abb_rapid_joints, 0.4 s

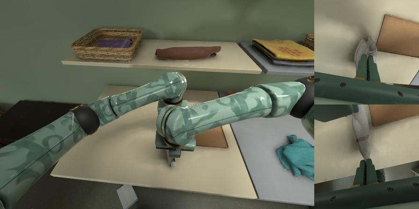R joints 92 16 -101 124 107 -108 144, 334 -32 977, 17 -6 -98, 0 -100 6, 3. L joints 67 6 -67 87 104 -124 -66, 455 -29 964, 1 -10 -100, 0 -100 10, 3. Torso joints 369. Base. Head 6 46. Camera 136 8 1407, 69 7 -72, 10 -99 0
T_ROB_R: MoveAbsJ [92.3,15.7,-100.6,123.6,106.9,-107.5,143.6], vmax, fine, tool0;
T_ROB_R: g_MoveTo 2.7;
T_ROB_L: MoveAbsJ [67.0,6.1,-67.1,86.7,104.5,-124.5,-65.6], vmax, fine, tool0;
T_ROB_L: g_MoveTo 2.7;
Set_torso [368.7];
Set_base [0.0,0.0,0.0];
Set_head [5.8,45.8];

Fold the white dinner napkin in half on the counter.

T_ROB_R: MoveAbsJ [91.4,12.0,-100.5,120.4,107.8,-109.1,144.9], vmax, fine, tool0;
T_ROB_R: g_MoveTo 0.0;
T_ROB_L: MoveAbsJ [65.8,9.1,-66.1,89.0,104.6,-123.9,-67.0], vmax, fine, tool0;
T_ROB_L: g_MoveTo 0.0;
